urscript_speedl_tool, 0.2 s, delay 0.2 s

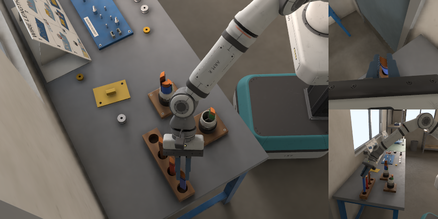R 8 1068 274, -3 71 -71, -100 0 5, 15. Camera 1268, -4 91 41, 100 4 0

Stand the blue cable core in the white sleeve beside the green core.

speedl(in_tool([-0.009, -0.004, -0.056, -0.44, -0.04, 0.53]), a=5)
rq_move(255)
